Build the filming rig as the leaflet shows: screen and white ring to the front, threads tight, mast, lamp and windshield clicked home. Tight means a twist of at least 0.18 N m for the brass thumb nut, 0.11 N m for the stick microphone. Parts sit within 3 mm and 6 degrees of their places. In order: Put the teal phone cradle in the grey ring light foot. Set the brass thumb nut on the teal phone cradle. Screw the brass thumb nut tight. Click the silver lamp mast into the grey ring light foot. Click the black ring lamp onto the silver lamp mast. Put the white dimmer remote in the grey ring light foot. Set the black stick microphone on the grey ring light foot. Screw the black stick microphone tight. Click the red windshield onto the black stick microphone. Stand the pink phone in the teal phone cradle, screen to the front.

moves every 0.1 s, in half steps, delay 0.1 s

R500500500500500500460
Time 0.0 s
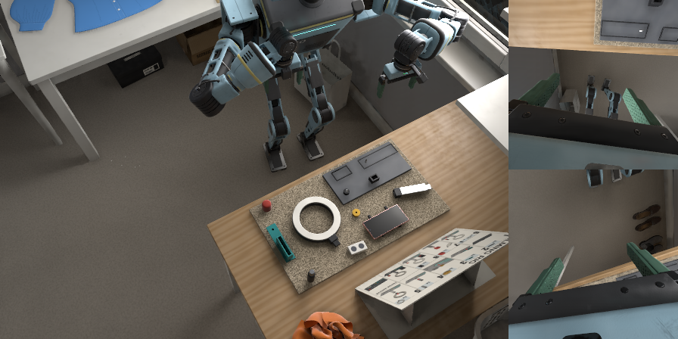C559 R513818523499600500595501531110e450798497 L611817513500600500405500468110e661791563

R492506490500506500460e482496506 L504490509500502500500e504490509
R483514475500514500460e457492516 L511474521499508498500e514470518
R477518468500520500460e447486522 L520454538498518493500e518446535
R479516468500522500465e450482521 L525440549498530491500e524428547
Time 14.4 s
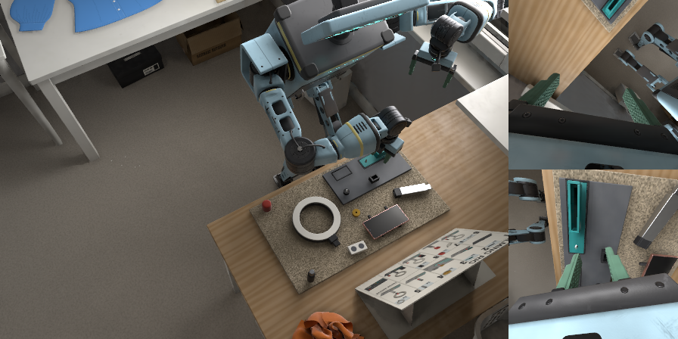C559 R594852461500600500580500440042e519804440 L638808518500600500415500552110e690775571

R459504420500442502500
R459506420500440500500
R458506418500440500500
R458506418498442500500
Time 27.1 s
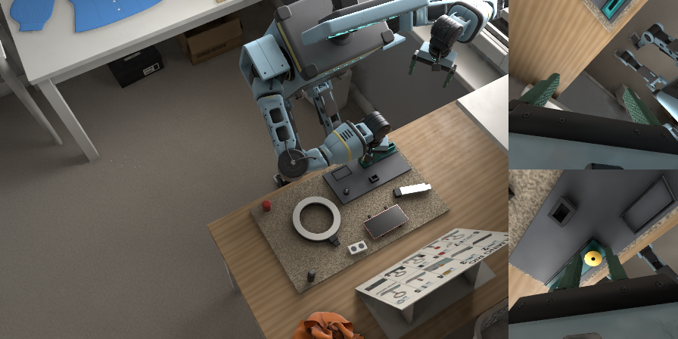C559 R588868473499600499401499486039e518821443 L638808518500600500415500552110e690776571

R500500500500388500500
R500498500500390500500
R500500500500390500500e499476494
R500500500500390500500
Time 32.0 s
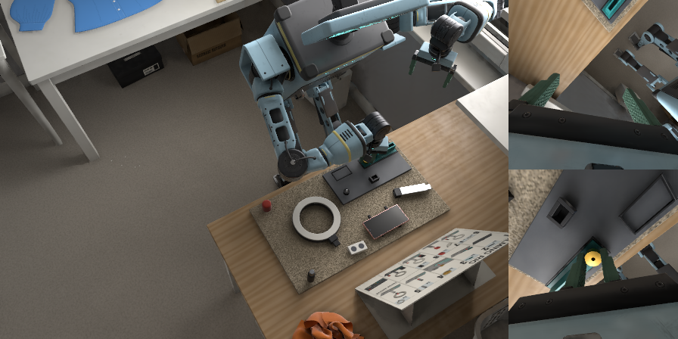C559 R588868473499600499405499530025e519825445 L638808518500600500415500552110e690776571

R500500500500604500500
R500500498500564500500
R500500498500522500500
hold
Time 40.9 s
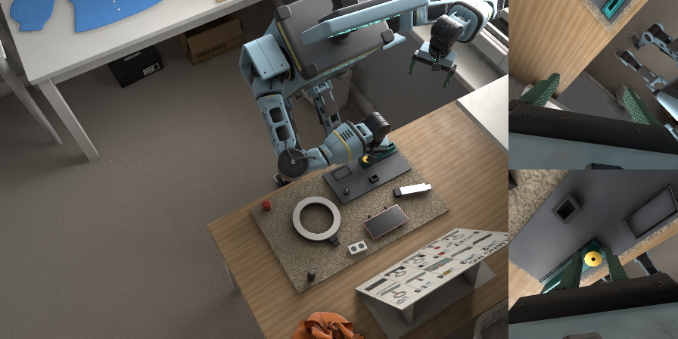C559 R588869473499600499403499476039e518821443 L638808518500600500415500552110e690775571

R500500500500390500500
R500500500500390500500
R500500500500388500500e500474492
R500500500500390500500
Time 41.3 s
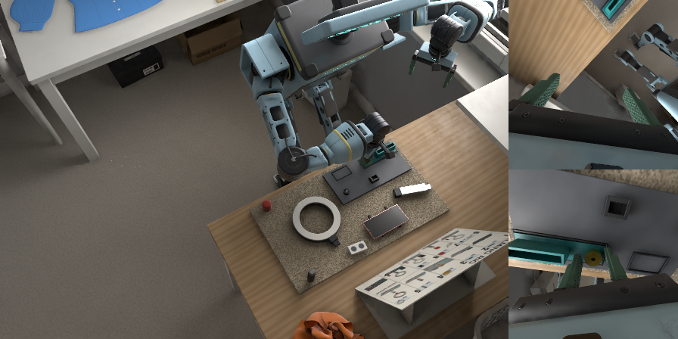C559 R588869473500600499454499411039e518816442 L638809518500600500415500552110e690776571

R500500500500390500500
R500500500500390500500
R500500500500390500500
R500498500502390500500
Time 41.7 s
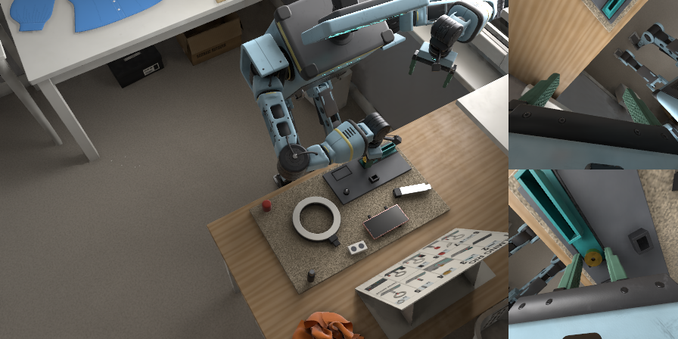C559 R588869473500600500536500407039e519812441 L638808518500600500415500552110e690776571

R500500500502390500500
R500500500500388498500
R500500500500388498500e502482499
R500500500500390500500
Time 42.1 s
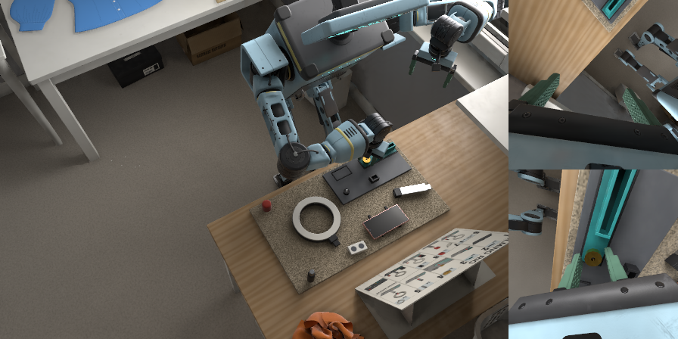C559 R588869473499600501594501465039e519809440 L638808518500600500415500552110e690775571

R502500500500390500500
R502500500500388500500
R500500500500388500500
R500500500500390500500
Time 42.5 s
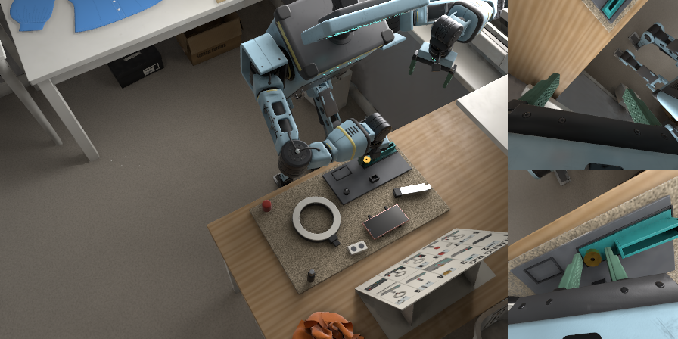C559 R588869473499600500588501547039e520806440 L638809518500600500415500552110e690775571

R500500500500390500500
R500500500500390500500e504484499
R500500500500392500461
R500500500500426500500
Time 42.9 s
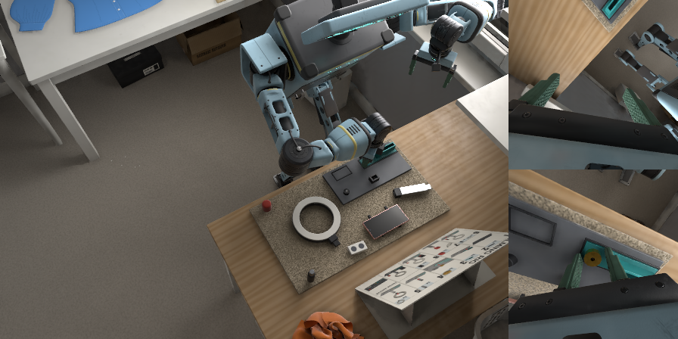C559 R588868473498600500524501597038e521803440 L638808518500600500415500552110e690775571

R500500502500472500500
R500500502
hold
hold
R500500502500548500500
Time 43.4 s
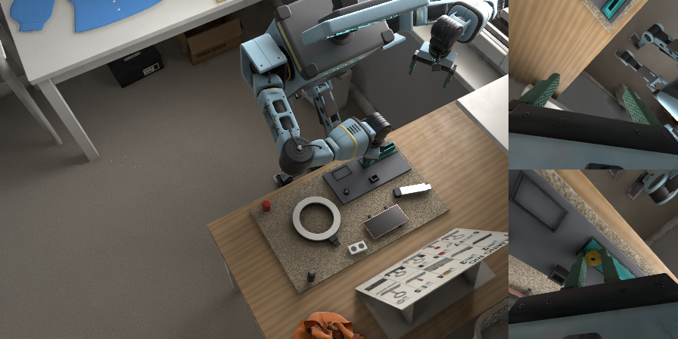C559 R588868472498600499512501599025e521803440 L638808518500600500415500552110e690775571

R500500502500594500500
R500500502500610500500
R500500502500612500500e496508499
R500500502500614500500
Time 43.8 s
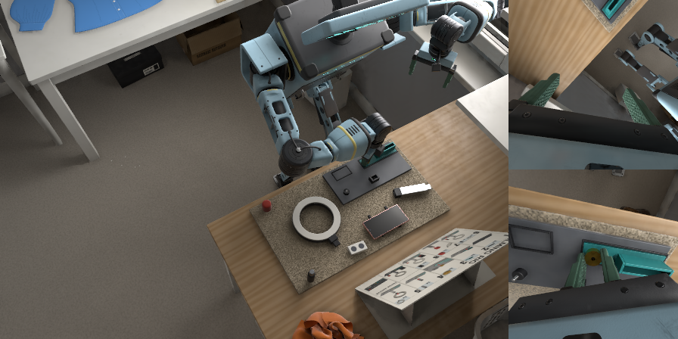C559 R588869472498600500577501563025e520805440 L638809518500600500415500552110e690776571

R500500502500612500500
R500500502500612500500
R500500502500614500500
R500500502500614500500
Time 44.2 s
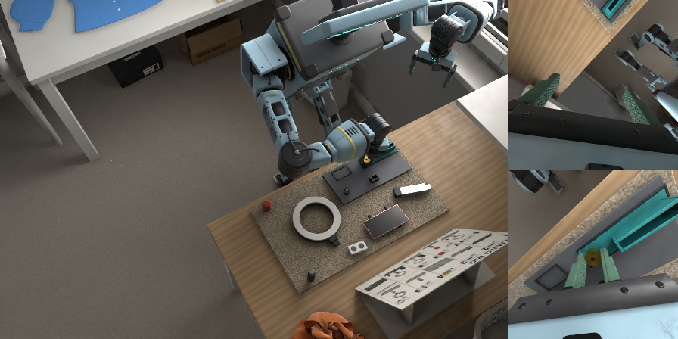C559 R588869472499600500599501484025e519808440 L638808518500600500415500552110e690776571

R500500502500612500500e498510501
R501500502500612500500
R502500500500612500500
R502500500500612500500
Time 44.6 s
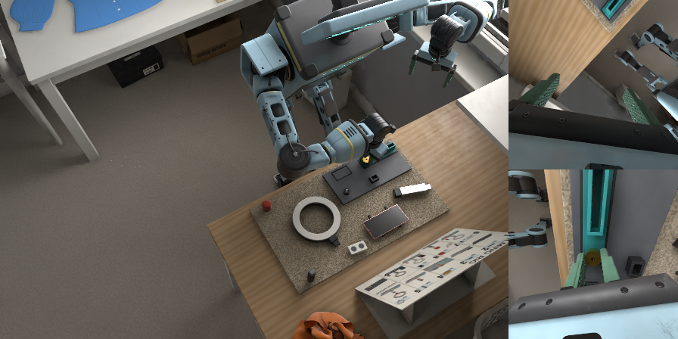C559 R588869472499600500553500415025e519811441 L638808518500600500415500552110e690775571

R502500500500612500500
R502500500500612500500
R502500500500612500500
R502500500500612500500e499514504
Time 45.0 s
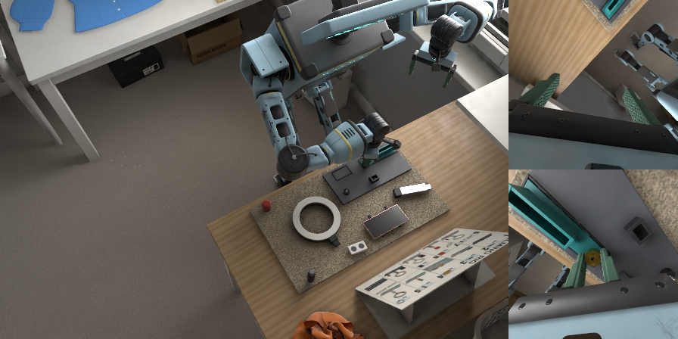C559 R588869473500600500472499404025e518815442 L638808518500600500415500552110e690775571

R502500499500612500500
R502500499500610500500
R502500499500610500500
R500500498500610500500
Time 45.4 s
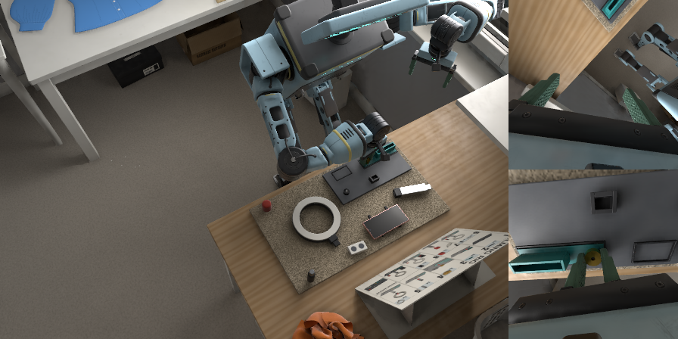C559 R588869473499600499410499457025e518819443 L638808518500600500415500552110e690775571

R500500498500612500500
R500500498502612500500e501520506
R500500498502612500500
R500500498500612500500
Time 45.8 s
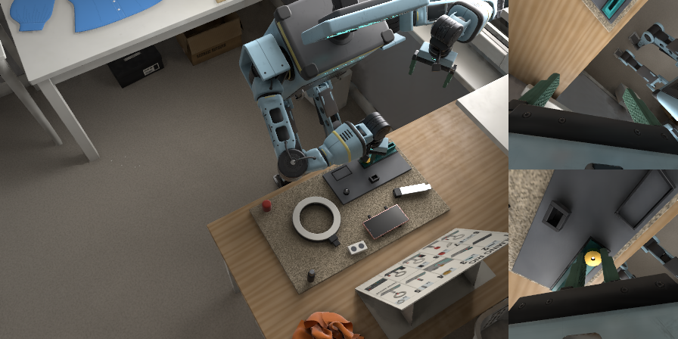C559 R588869473499600499408499540025e518824445 L638809518500600500415500552110e690776571

R500500498500602500500
R500500498500564500500
hold
hold
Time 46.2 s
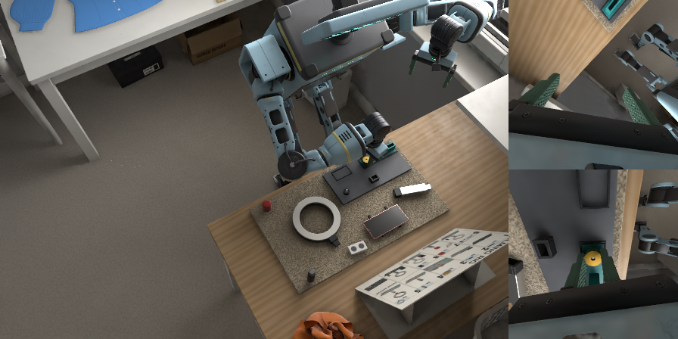C559 R588869473499600499438500579025e519828446 L638808518500600500415500552110e690776571

hold
R499500498500500500514
hold
hold
hold
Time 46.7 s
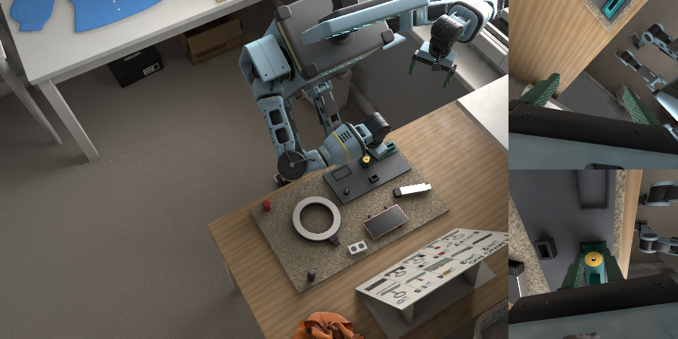C559 R588869472499600499439500579039e518828446 L638808518500600500415500552110e690776571

R501500502500472500500
R501500502500426500500
R500500500500396500500
R498500500500388500500
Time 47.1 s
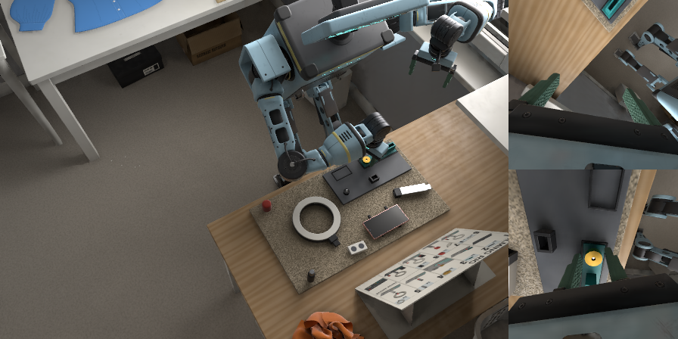C559 R588869473499600499414500552039e518825445 L638808518500600500415500552110e690776571

R500500500500386500500
R500500500500386500500e498470489
R498500500500386500500
R500500500500386500500
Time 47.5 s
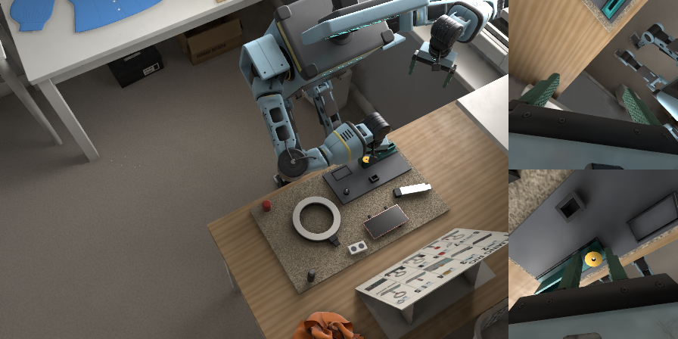C559 R588869473499600499405499468039e518819443 L638808518500600500415500552110e690775571

R500500500500386500500
R500500500500384500500
R500498500500386498500
R500500500500386498500
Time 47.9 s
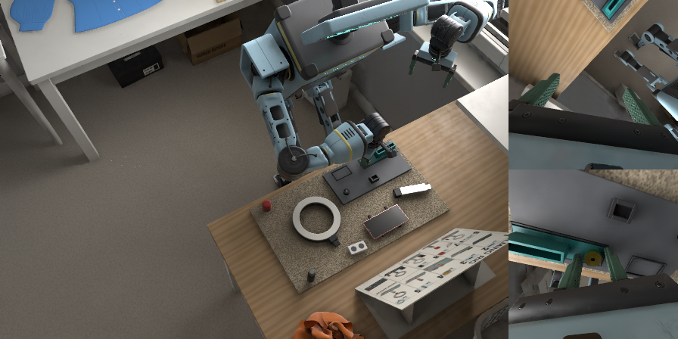C559 R588869473499600499464499407039e518815441 L638808518500600500415500552110e690775571

R500500500500386500500
R500500500500386500500e503476495
R502500500500386500500
R500500500500386500500
